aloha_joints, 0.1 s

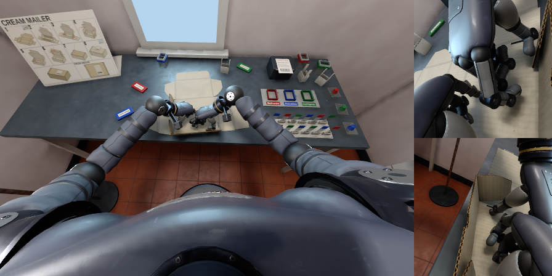R joints 26 21 -39 92 67 -76 -36, 442 -26 783, -21 11 -97, 24 97 6, 27, tips 16 18 106, 16 76 108, 6 44 74, -10 40 66, -21 39 60. L joints 29 25 -48 96 45 -61 -12, 502 39 772, 2 -1 -100, -55 83 -2, 74, tips 15 16 122, 15 -103 124, 6 -43 74, -10 -40 66, -21 -39 60. Torso joints 696. Base. Camera 107 -7 1386, 43 -5 -90, -12 -99 0
[0.510, 0.431, -0.830, 1.673, 0.782, -1.059, -0.210, 0.77, 0.015, 0.016, 0.122, 0.015, -0.103, 0.124, 0.006, -0.043, 0.074, -0.010, -0.040, 0.066, -0.021, -0.039, 0.060, 0.459, 0.362, -0.673, 1.607, 1.166, -1.319, -0.622, 0.29, 0.016, 0.018, 0.106, 0.016, 0.076, 0.108, 0.006, 0.044, 0.074, -0.010, 0.040, 0.066, -0.021, 0.039, 0.060, 0.696, 0.000, 0.000, 0.000]

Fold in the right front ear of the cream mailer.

[0.498, 0.429, -0.838, 1.641, 0.784, -1.040, -0.230, 0.61, 0.015, 0.002, 0.126, 0.017, -0.092, 0.127, 0.006, -0.043, 0.074, -0.010, -0.040, 0.066, -0.021, -0.039, 0.060, 0.482, 0.358, -0.647, 1.650, 1.135, -1.354, -0.572, 0.29, 0.016, 0.018, 0.106, 0.016, 0.077, 0.107, 0.006, 0.044, 0.074, -0.010, 0.040, 0.067, -0.021, 0.040, 0.059, 0.695, 0.000, 0.000, 0.000]
